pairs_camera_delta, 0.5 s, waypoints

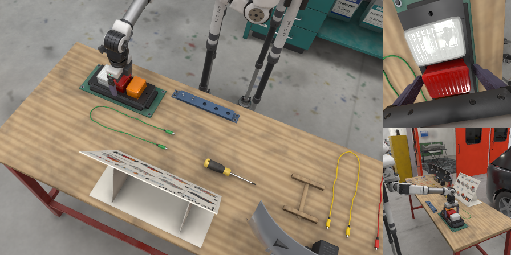R -280 -182 1307, -8 51 86, 40 -77 50, 110. Base. Camera 1106, 8 -51 -86

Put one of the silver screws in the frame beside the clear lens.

position x=+11 y=-27 z=-47 rotation rx=+0.4 ry=-0.2 rz=-0.4 | base forward=+0 left=+0 turn_left=+0.0
